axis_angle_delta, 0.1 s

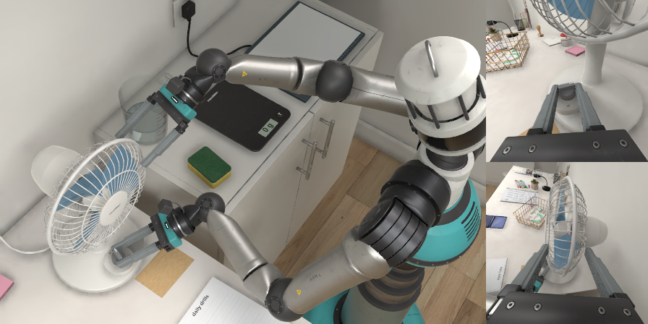R 536 287 261, 24 82 -51, 97 -20 15, 70. L 513 392 -7, 50 79 -35, 84 -54 0, 31. Camera -64 866 1328, 30 -51 -80, -82 -57 6

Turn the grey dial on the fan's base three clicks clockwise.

right position: -0.1 0.1 0.0; rotation: -0.96 -0.12 0.23 0.1; gripper: 6.7
left position: 0.0 0.1 -0.2; rotation: -0.05 0.02 -1.00 9.0; gripper: 2.8
